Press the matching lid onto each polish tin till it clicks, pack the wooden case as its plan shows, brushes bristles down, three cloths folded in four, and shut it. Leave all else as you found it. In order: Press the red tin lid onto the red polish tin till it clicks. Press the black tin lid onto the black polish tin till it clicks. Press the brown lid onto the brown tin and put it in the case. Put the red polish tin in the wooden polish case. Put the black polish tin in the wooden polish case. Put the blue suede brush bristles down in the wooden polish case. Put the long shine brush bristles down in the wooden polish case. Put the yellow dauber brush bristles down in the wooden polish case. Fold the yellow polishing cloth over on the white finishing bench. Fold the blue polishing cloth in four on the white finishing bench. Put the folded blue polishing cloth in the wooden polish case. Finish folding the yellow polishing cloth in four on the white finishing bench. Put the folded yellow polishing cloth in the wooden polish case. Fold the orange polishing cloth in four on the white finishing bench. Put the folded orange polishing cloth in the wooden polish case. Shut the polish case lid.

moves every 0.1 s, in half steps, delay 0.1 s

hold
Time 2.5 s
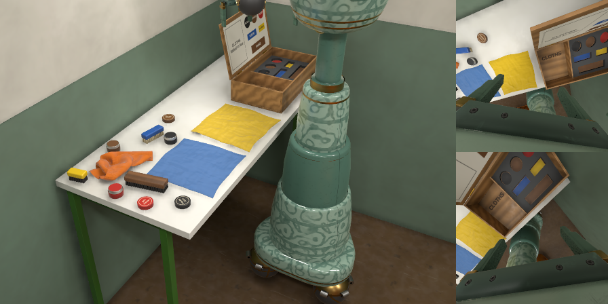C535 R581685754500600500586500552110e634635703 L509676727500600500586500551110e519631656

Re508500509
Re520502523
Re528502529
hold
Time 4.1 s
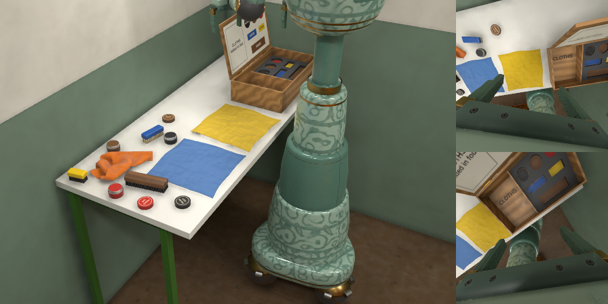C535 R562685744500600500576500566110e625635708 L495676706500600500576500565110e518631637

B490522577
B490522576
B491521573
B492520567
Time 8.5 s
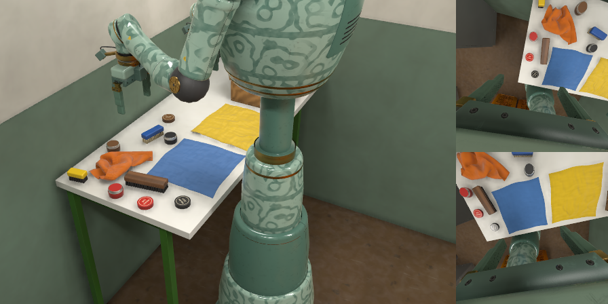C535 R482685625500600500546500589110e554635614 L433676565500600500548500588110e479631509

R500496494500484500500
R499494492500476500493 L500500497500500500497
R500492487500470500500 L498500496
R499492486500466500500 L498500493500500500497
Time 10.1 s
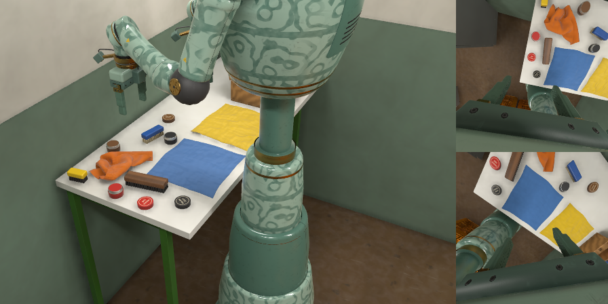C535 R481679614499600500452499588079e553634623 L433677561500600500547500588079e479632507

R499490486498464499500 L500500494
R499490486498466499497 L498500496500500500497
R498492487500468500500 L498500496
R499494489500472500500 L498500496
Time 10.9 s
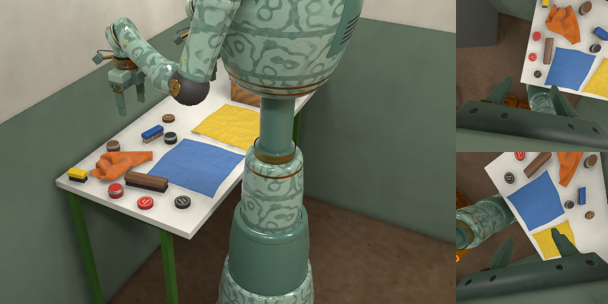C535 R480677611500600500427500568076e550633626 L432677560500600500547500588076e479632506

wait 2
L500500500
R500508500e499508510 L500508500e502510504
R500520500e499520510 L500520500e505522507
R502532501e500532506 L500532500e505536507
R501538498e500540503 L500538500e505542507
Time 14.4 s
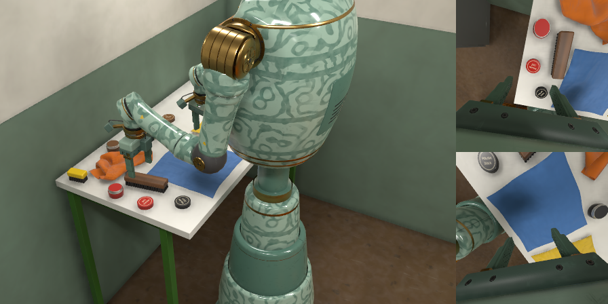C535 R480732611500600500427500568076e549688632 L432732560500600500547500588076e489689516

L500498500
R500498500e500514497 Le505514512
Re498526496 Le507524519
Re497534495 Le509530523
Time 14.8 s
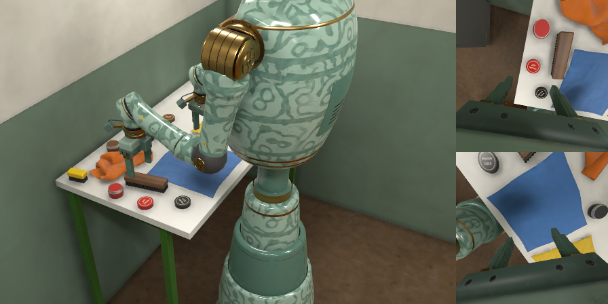C535 R480732611500600500427500568076e549690631 L432732560500600501547500588076e490691518

R500500500e495530493 L500500500e506526521
Re497522495 Le504520517
hold
hold
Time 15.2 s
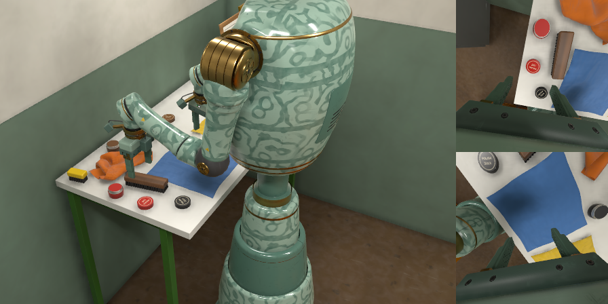C535 R480732611500600500427500568076e548695630 L432732560500600501547500588076e491695521

hold
hold
R500502500
R500510500e499508510 L503510500e500510500
R500524500e497520519 L503524500498500499500e499524502
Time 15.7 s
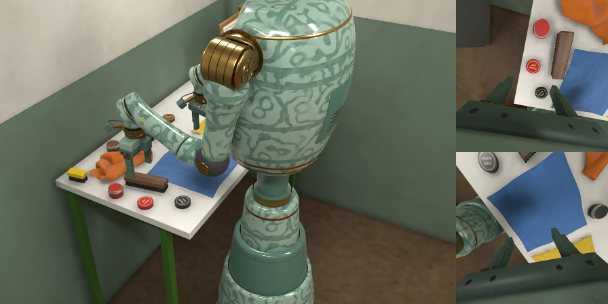C535 R480732611500600500427500568076e548695631 L432732560500600500547500588076e491696521

R502540501e495532527 L500540500e499538502
R500550500e495536530 L497550500e498544496
R501554498e495536530 L500554500e498546493
R500548500e494536526 L501548498e501546496
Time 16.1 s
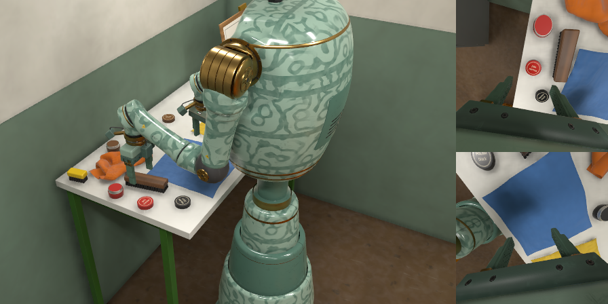C535 R480741611500600500427500568076e546702636 L432741560500600500547500588076e490704520

R500542500e492536525 L501544498e501544498
R500542500e491534526 L500542500e500544500
R501540498e489534528 L500540500e502544501
R500540500e488532532 L500540500e502544501
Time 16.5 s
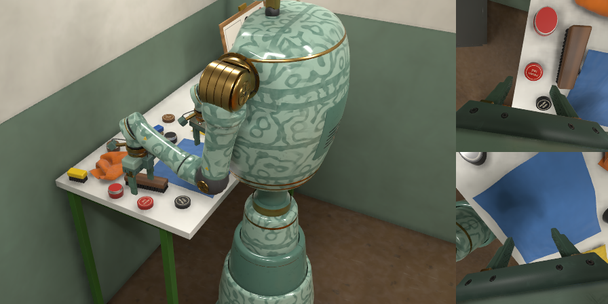C535 R480750611500600500427500569076e545709642 L432751560500600500547500588076e490713520

R500536500e483528538 L500538500e502544504
R500526500e478520544 L500526500e500542506
Re480504536 Le497522500
R500500500
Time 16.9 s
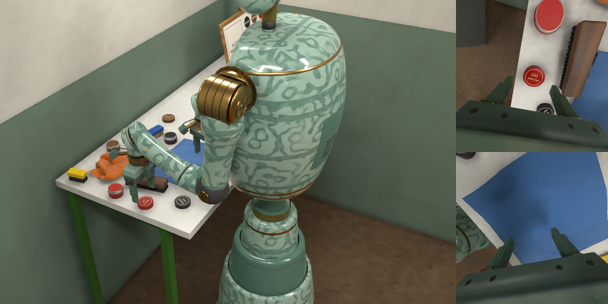C535 R480757611500600500427500568076e540713650 L432757560500600500547500588076e490721521

hold
hold
hold
L500504500
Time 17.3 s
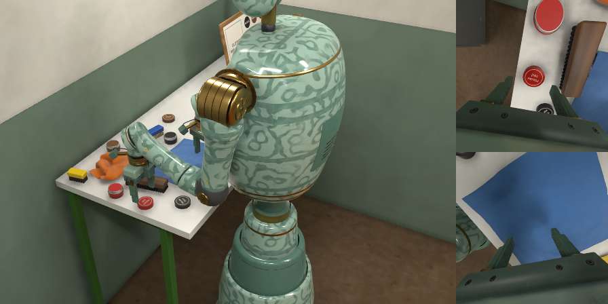C535 R480757611500600500427500568076e540712650 L432757560500600500547500588076e490721521

L500508500500500500496
L502516501
L502522501502500501493
L503528503
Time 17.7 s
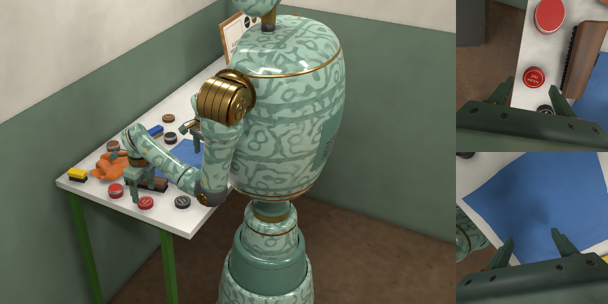C535 R480757611500600500427500568076e540712650 L432760561500600500547500588069e489721518

L502530501
L500530503
L500526503500500500497
L502518501
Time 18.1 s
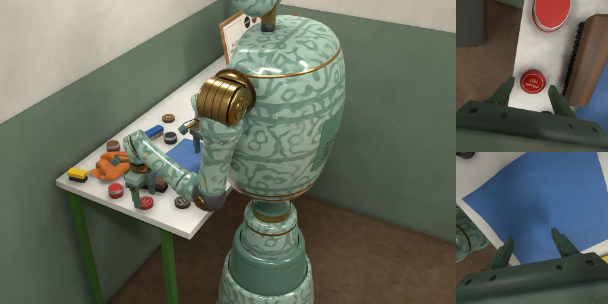C535 R480757611500600500427500568076e540713650 L432766561500600500547500588066e487721515

L502510501
L500504500
hold
hold
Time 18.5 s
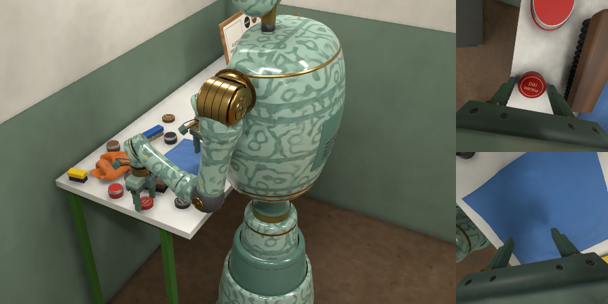C535 R480757611500600500427500568076e540713650 L433768561500600500547500588066e487721514

hold
L501500498500500500460
L500500500500500500460
L500500500500500500460
L500500500500500500490
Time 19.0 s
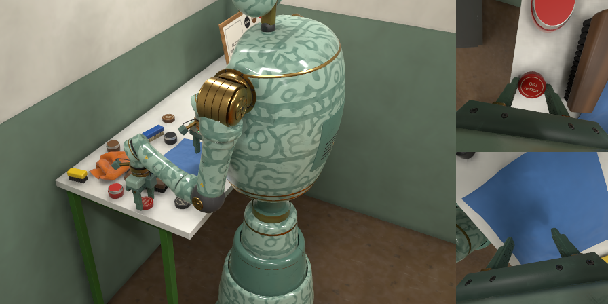C535 R480757611500600500427500568076e540712650 L433768561500600500547500588053e487721514

L501500498500500500490
L501500498500500500490
hold
L500500500
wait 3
L499494502
L497486503
L493472505
L489460507
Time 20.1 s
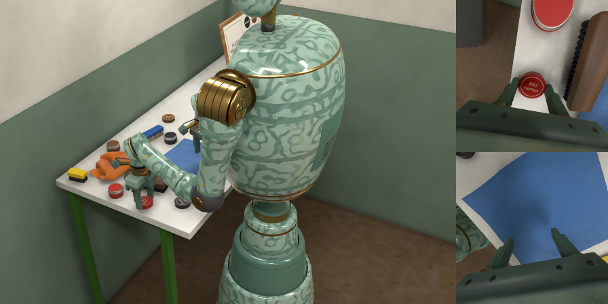C535 R480757611500600500427500568076e540713650 L432765562500600500547500588053e487721516

L485450508
L478446510
L470452517
L461460522e465484541
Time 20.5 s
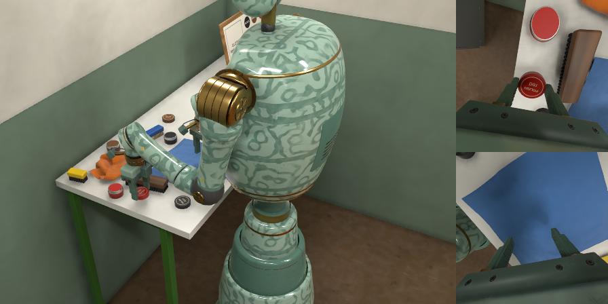C535 R480757611500600500427500568076e540713650 L428756563500600500547500588053e485719525

L452474525
L445484527
L444490529
L445492527
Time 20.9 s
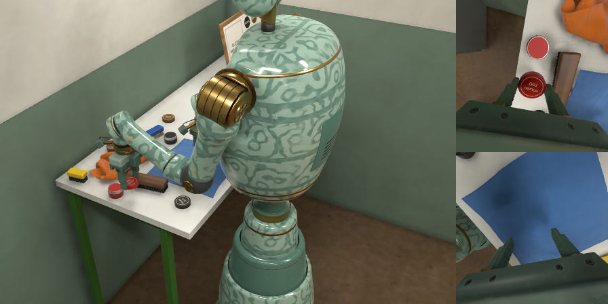C535 R480757611500600500427500568076e540712650 L416751569500600500547500588053e474715531

L451494524
L456494520
L469494515
L481496510
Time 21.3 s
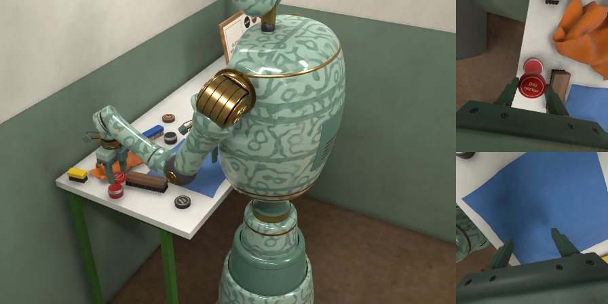C535 R480757611500600500427500568076e540712650 L408750574500600500547500588053e465711533

hold
hold
hold
L500500500
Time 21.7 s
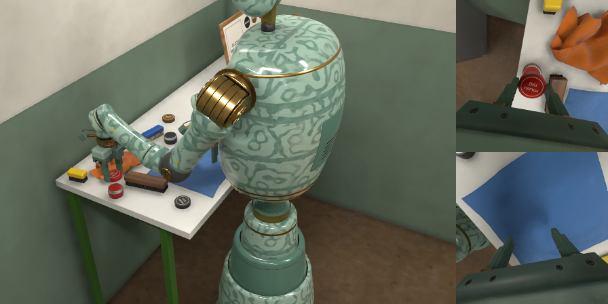C535 R480757611500600500427500568076e540712650 L406749574500600500547500588053e464710533

hold
L500502500
L500504500
L500510500
L498514499
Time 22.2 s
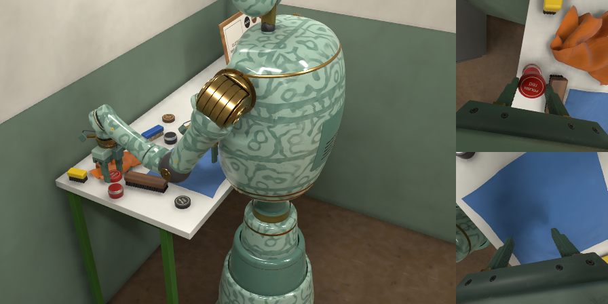C535 R480757611500600500427500568076e540712650 L406751575500600500547500588053e464710533

L498518499
L498520499
L500522500
L500522500
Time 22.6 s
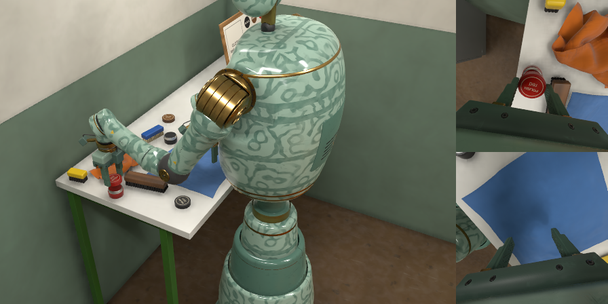C535 R480757611500600500427500568076e540712650 L406756575500600500547500588053e463710531

L500520500
L500516500
L500512500
L501508498
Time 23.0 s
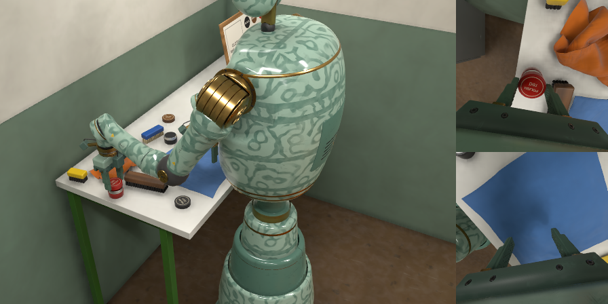C535 R480757611500600500427500568076e540712650 L406759575500600500547500588053e462710530

hold
hold
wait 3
L500502500
L500504500
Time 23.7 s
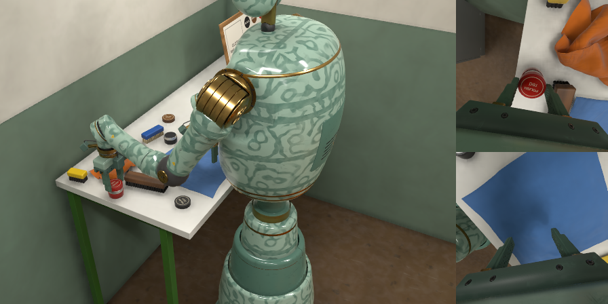C535 R480757611500600500427500568076e540712650 L406759574500600500547500588053e462710529

L500506500
L500506500
L500506500
L500504500
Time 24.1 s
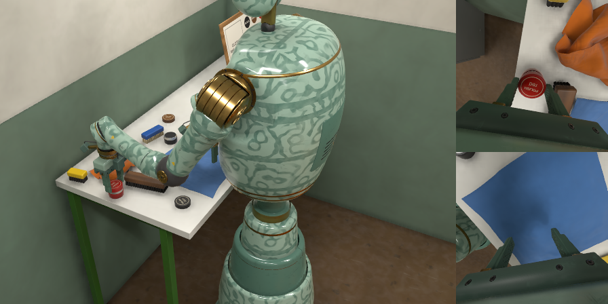C535 R480757611500600500427500568076e540712650 L406761575500600500547500588053e462710529

L501504498
L501506498
L500506500
L500506500
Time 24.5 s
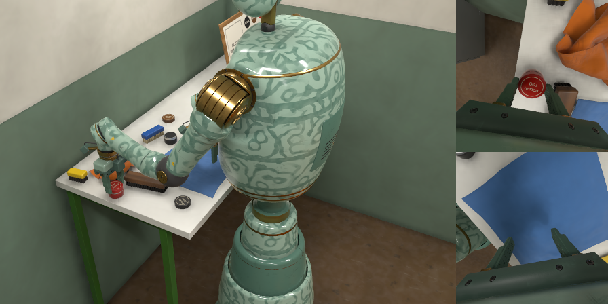C535 R480757611500600500427500568076e540712650 L406762574500600500547500588053e462710529

L500504500
L500500500
hold
hold
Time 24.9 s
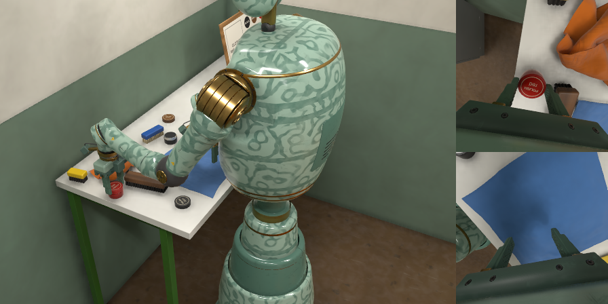C535 R480757611500600500427500568076e540712650 L405762575500600500547500588053e462710529

L503500500
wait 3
L500502500
L500508500
L501514498
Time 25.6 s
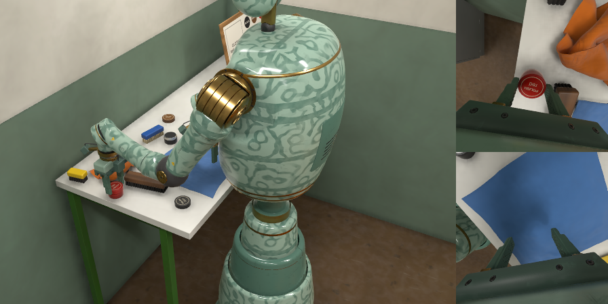C535 R480757611500600500427500568076e540712650 L406762575500600500547500588053e462710529

L501516498
L501518498
L503518500
hold
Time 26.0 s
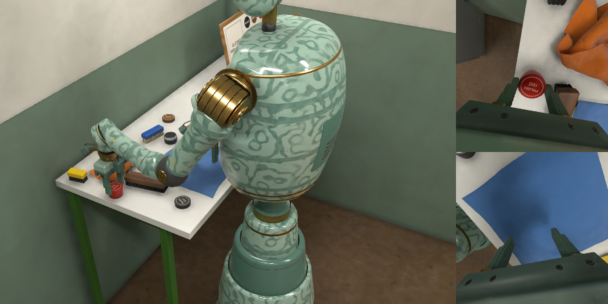C535 R480757610500600500427500568076e540712650 L406763575499600500547500588053e462710529

hold
L503520500
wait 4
R495500496 L503514500
R493498489500502500497 L503510500
R488496477500504500500 L503498500
R486494467500506500500 L501484498
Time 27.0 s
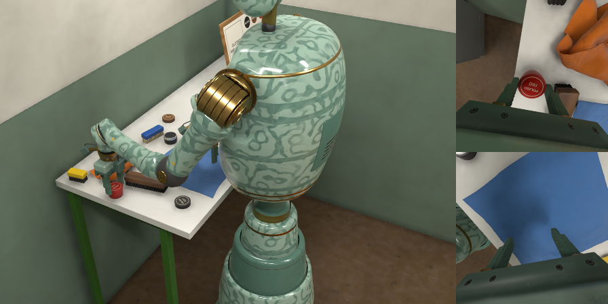C535 R480757609500600500428500569073e539713648 L406763575500600500547500588053e462711529

R484492457500506500500 L500468497
R482492450500506500500 L501458493
R482492448500508500500 L500464482
R482496448500508500500 L499472470
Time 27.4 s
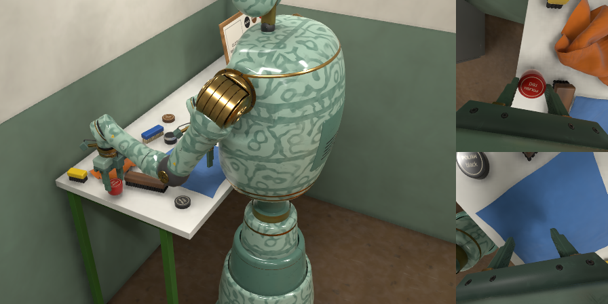C535 R476755600500600500431500572073e532714642 L406756573500600500547500588053e464711530

R482496448500508500500 L498482462
R480498449500508500500 L501490459
R482498448499508502500e478504455 L499494457
R482500448499508502500e482504453 L499496457
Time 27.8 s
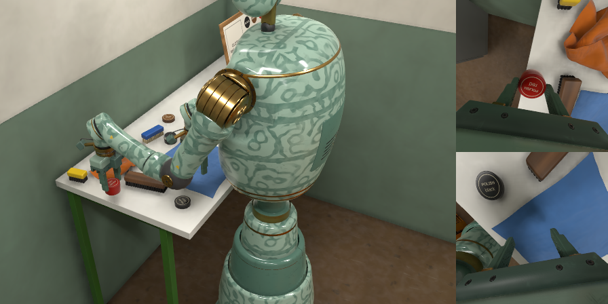C535 R471755588500600500436500577073e526715633 L406753565500600500547500588053e466713527

R483502449500508500500 L498494456
R483502449500508500500 L499494457
R482500448499508502500 L499494457
R482500448499508502500 L499494457
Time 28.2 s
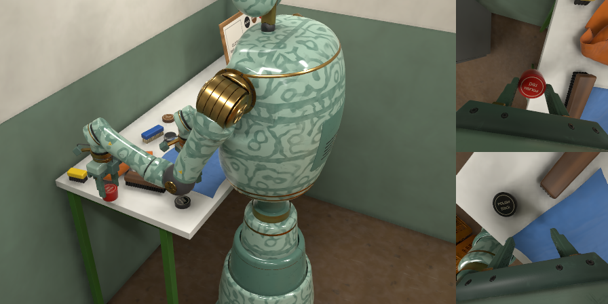C535 R468755578500600500440500580073e522714623 L405752557500600500547500588053e468715523

R482500450500508500500 L499494457
R483502449500508500500 L499494457
R485502453500506500500 L500496463e501504480
R487500460499506502500e477488478 L499496467
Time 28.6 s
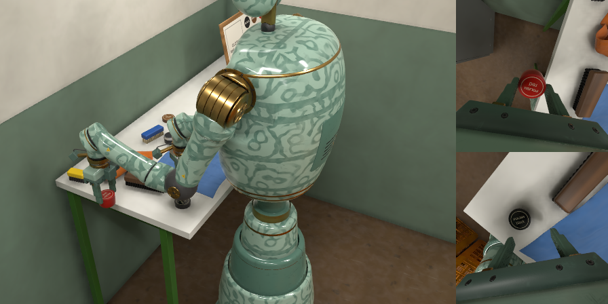C535 R464756568501600500445500583073e517712615 L405751548500600500547500588053e469716519

R489498472e477486493 L500496476
R493500484500502500500e480488502 L499498486
L501498496
hold
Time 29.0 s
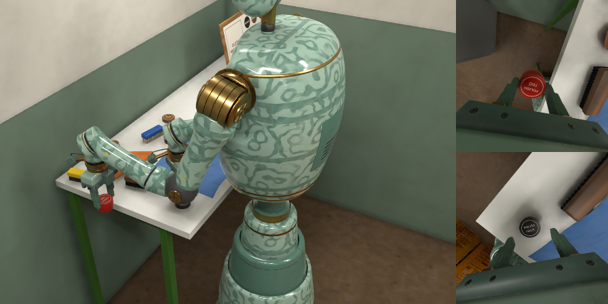C535 R462756563500600501447500585073e513710614 L405751544500600500547500588053e469716517

R501498498
hold
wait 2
R502502501 L501500498
R503506500499502502497
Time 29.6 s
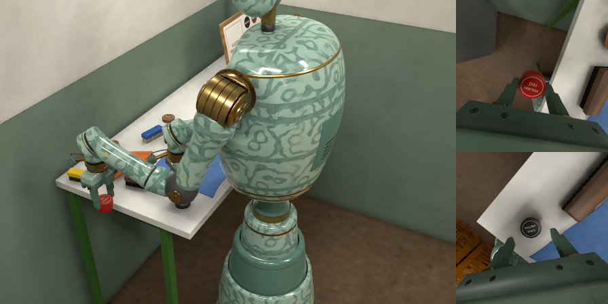C535 R463756562500600500447500585072e513710614 L405751543500600500547500588053e469716517

R501514498
R501518498500500500500 L500498500
R501524498
R501528498
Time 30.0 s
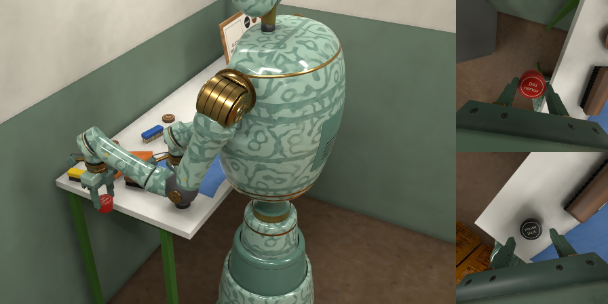C535 R463759562500600500447500585070e514710614 L405751543500600500547500588053e469716517

R503528500
R503528500499500502496
R501524498
R501522498
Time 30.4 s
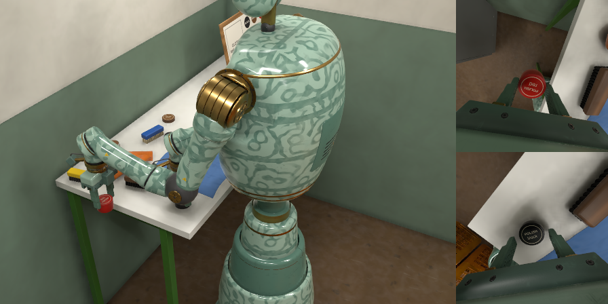C535 R463766562500600499447500585066e514711614 L405751543500600500547500588053e469716517

R501514498
R503510500
hold
hold
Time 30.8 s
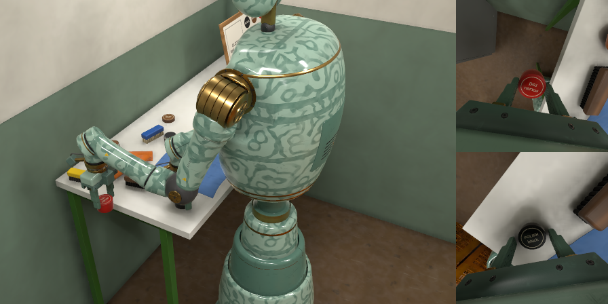C535 R463768562500600499447500585066e515711614 L405751543500600500547500588053e469716517

hold
R500500500500500500460
R500500500500500500460
R500498500500500500460
R500498500500502500490
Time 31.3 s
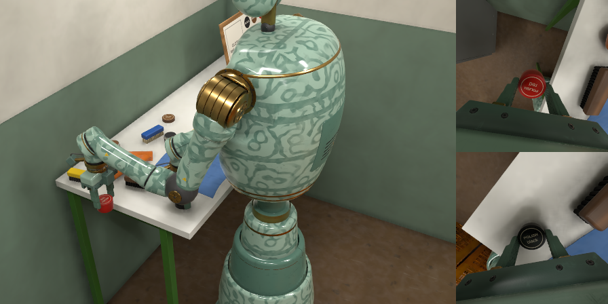C535 R463768562500600499447500585053e515711614 L405751543500600500547500588053e469716517

R500498500500500500490
R500500500500500500490
hold
hold
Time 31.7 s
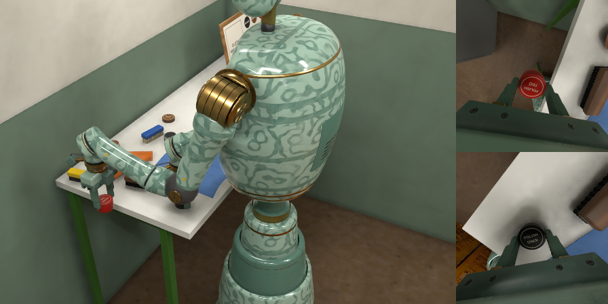C535 R463768562500600499448500585053e514711614 L405751543500600500547500588053e469716517

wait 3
R500490503
R499478510500502500500
R499458517500506500500
R497442529501510498500
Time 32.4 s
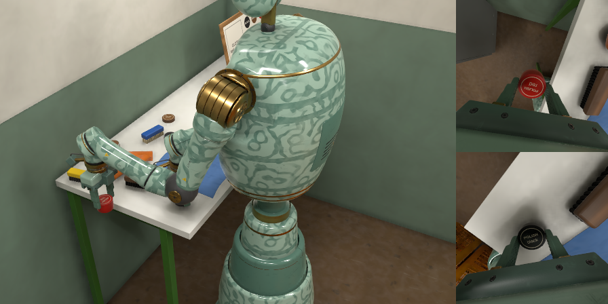C535 R463763564500600499449500586053e515711615 L405751543500600500547500588053e469716517

R492434546501516498500
R487440565503520500500
R482462582503524500500
R482484592501528498500
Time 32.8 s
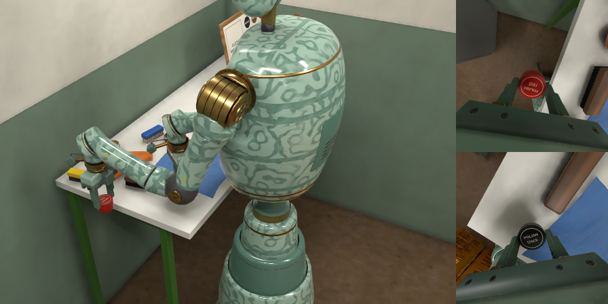C535 R460752576500600500461500592053e515711621 L405751543500600500547500588053e469716517

R482494598500530500500
R482496598500528500500
R479496598500528500500
R479496598501528498500
